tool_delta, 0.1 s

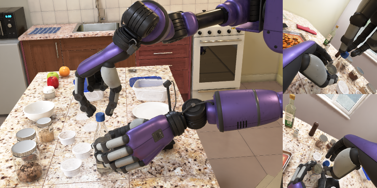R -161 482 971, 0 100 0, -98 0 21, 38, tips 27 51 217, 41 115 219, 11 116 219, -17 70 114, -37 68 103. L -157 614 970, -85 37 37, 40 0 92, 58, tips 27 -39 218, 37 -124 219, 7 -124 219, -22 -119 213, -48 -123 191. Camera 740, -2 41 91, 100 4 0

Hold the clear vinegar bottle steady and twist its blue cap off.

R501501508500500500493t500502500i500496499m500496499r500500502l500500501 L496499501500499499485t499469493i499517496m500508498r500503499l500500500
